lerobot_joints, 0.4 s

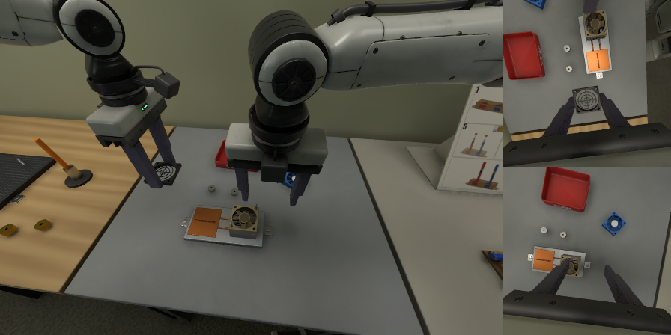R joints 109 24 -92 117 100 -90 103, 371 -58 118, 14 -3 -99, -19 -98 0, 84. L joints 131 33 -125 101 122 -75 133, 448 168 127, 0 0 -100, -98 19 0, 59. Torso joints 259. Base. Head -4 46. Camera 150 -6 429, 69 -5 -72, -7 -100 0
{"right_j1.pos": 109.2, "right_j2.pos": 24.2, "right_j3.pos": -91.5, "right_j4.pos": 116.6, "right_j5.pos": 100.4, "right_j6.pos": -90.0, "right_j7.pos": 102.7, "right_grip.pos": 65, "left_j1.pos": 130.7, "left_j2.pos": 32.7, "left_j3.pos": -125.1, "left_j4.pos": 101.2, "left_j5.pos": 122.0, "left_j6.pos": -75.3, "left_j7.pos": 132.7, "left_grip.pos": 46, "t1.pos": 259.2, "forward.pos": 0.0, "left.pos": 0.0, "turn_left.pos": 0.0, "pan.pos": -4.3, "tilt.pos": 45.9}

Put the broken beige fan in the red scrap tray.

{"right_j1.pos": 108.4, "right_j2.pos": 14.2, "right_j3.pos": -92.3, "right_j4.pos": 113.2, "right_j5.pos": 97.8, "right_j6.pos": -88.1, "right_j7.pos": 109.3, "right_grip.pos": 65, "left_j1.pos": 127.5, "left_j2.pos": 39.0, "left_j3.pos": -123.1, "left_j4.pos": 95.5, "left_j5.pos": 117.7, "left_j6.pos": -81.2, "left_j7.pos": 124.9, "left_grip.pos": 38, "t1.pos": 258.7, "forward.pos": -0.1, "left.pos": 0.0, "turn_left.pos": 0.0, "pan.pos": -4.3, "tilt.pos": 45.9}
